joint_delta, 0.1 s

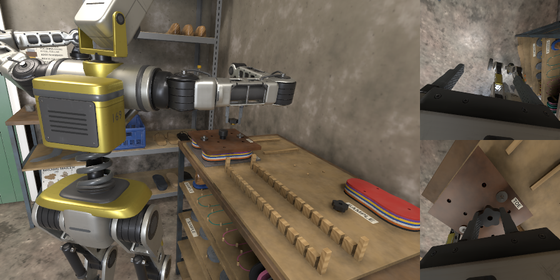R joints 94 69 -88 102 92 -96 -146, 429 -352 153, 0 0 -100, -1 -100 0, 42. L joints 130 68 -109 124 -68 97 -125, 331 269 235, 0 0 -100, 0 -100 0, 110. Torso joints 429. Base. Camera -613 -384 439, 93 11 -35, 15 -99 7

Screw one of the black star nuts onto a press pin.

R511501489580516507489490 L499500499501498498500500 T501 B500500500
